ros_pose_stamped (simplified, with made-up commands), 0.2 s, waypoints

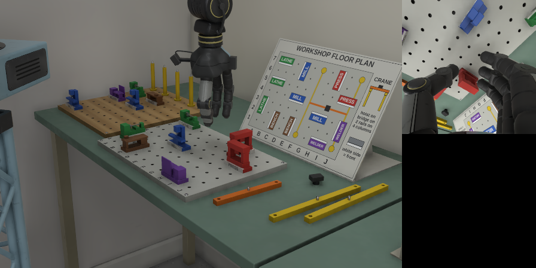R 456 -399 108, 6 0 -100, 100 -2 6, 37, tips 0 -31 176, 30 29 178, 0 29 178, -30 29 178. Camera -813 -743 539, 90 26 -35, 28 -96 0
pose: {position: {x: 0.4561, y: -0.3989, z: 0.1082}, orientation: {x: 0.713, y: 0.701, z: 0.021, w: 0.023}}
gripper: {position: 0.0366}
thumb: {thumb_x: 0.0000, thumb_y: -0.0313, thumb_z: 0.1761}
index: {index_x: 0.0303, index_y: 0.0286, index_z: 0.1782}
middle: {middle_x: 0.0000, middle_y: 0.0286, middle_z: 0.1780}
ring: {ring_x: -0.0303, ring_y: 0.0288, ring_z: 0.1782}

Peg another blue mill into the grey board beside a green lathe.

pose: {position: {x: 0.4986, y: -0.3510, z: 0.1079}, orientation: {x: 0.580, y: 0.814, z: 0.024, w: 0.017}}
gripper: {position: 0.0371}
thumb: {thumb_x: 0.0000, thumb_y: -0.0315, thumb_z: 0.1760}
index: {index_x: 0.0303, index_y: 0.0280, index_z: 0.1781}
middle: {middle_x: 0.0000, middle_y: 0.0283, middle_z: 0.1779}
ring: {ring_x: -0.0303, ring_y: 0.0290, ring_z: 0.1782}
